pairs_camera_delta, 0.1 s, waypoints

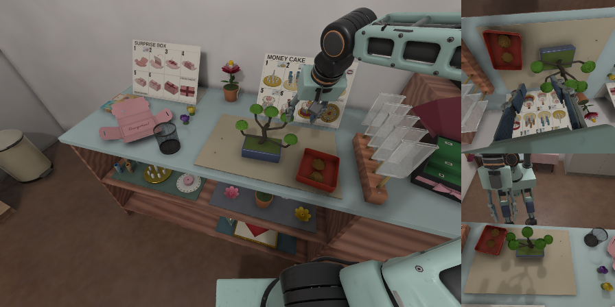R 224 -118 607, 6 33 94, -100 -6 8, 63. Camera 618, 0 -70 -72

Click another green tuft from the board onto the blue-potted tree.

position x=+0 y=+1 z=-5 rotation rx=-0.6 ry=+0.2 rz=+0.1
